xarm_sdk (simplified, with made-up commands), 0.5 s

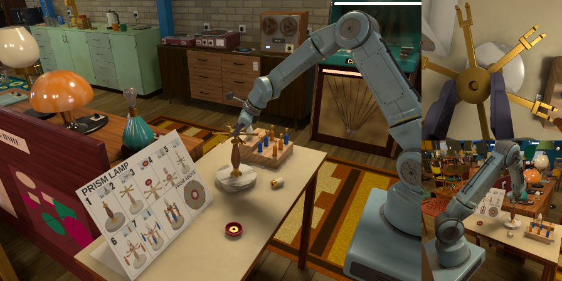R 669 -82 232, 53 22 -82, 38 -92 0, 37. Camera 113 850 760, 52 -71 -47, -82 -56 -6
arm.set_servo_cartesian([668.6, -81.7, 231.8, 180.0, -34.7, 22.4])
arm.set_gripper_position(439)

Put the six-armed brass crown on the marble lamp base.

arm.set_servo_cartesian([668.1, -81.6, 206.0, 180.1, -34.7, 22.8])
arm.set_gripper_position(0)
